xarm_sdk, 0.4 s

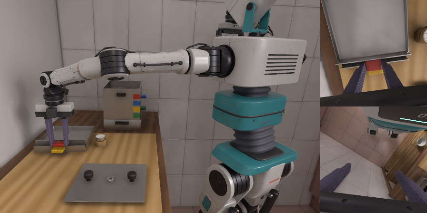R 290 -92 392, 0 0 -100, 0 100 0, 128. L 331 722 52, 0 0 -100, -36 -93 0, 43. Base. Camera -525 716 460, 84 -44 -30, -46 -89 4
right.set_servo_cartesian([290.4, -92.3, 391.5, 179.9, 0.0, -180.0])
right.set_gripper_position(850)
left.set_servo_cartesian([330.6, 721.9, 52.2, -179.8, 0.1, -21.2])
left.set_gripper_position(288)
base.move(0.0, 0.0, 0.0)

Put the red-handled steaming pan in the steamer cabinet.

right.set_servo_cartesian([290.4, -92.5, 391.3, 179.9, 0.0, -180.0])
left.set_servo_cartesian([330.6, 722.0, 75.2, -179.8, 0.2, -21.2])
left.set_gripper_position(222)
